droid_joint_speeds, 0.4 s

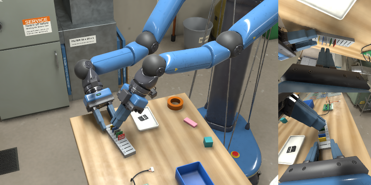R joints 21 35 65 57 -84 105, 710 -254 870, 48 71 -51, 83 -56 0, 39. L joints -33 57 43 1 -62 -1, 734 -212 918, 51 -35 -79, 56 83 -1, 4. Torso joints 578. Camera 1456 204 1707, -71 -33 -62, -43 90 1

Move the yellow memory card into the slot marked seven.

[0.00, 0.00, 0.00, 0.00, 0.00, 0.00, 0.72, -0.09, -0.13, 0.14, -0.07, 0.13, 0.10, 0.93, 0.000]
